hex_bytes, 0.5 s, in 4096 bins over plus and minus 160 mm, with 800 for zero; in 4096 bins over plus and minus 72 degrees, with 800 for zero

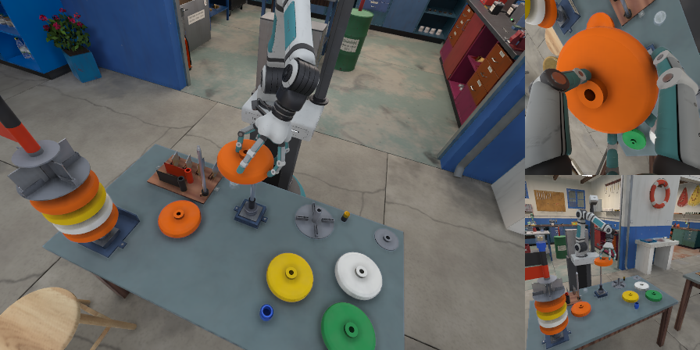R 29 501 519, -33 93 -14, 91 28 -30, 105, tips 0 -62 147, 89 -29 145, 35 48 146, -36 48 147, -90 -29 145. Base. Camera 913, 6 74 67, 100 -8 0

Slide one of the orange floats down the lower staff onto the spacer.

ACD84177682482786D6CF800800800800800800800800800800800800800800800800800800
